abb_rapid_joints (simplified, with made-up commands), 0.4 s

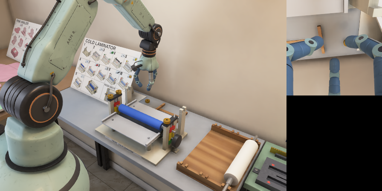R joints -2 29 95 6 48 -58, 512 38 147, 0 8 -100, 55 83 6, 39, tips 0 -27 146, 24 14 147, -24 14 147. Torso joints 279. Base. Camera -254 -571 644, 67 55 -49, 63 -77 0
MoveAbsJ [-2.0,29.2,95.3,5.5,47.7,-58.2], v10, fine, tool0;
g_MoveTo 39.1;
Set_thumb [0.0,-27.2,146.3];
Set_index [24.1,13.6,146.6];
Set_middle [-23.7,14.3,146.7];
Set_torso [278.8];
Set_base [0.0,0.0,0.0];

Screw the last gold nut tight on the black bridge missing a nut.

MoveAbsJ [-5.5,41.8,81.0,5.9,48.5,-92.5], v300, fine, tool0;
g_MoveTo 39.6;
Set_thumb [0.0,-27.3,146.3];
Set_index [24.6,13.4,146.7];
Set_middle [-24.4,14.6,146.6];
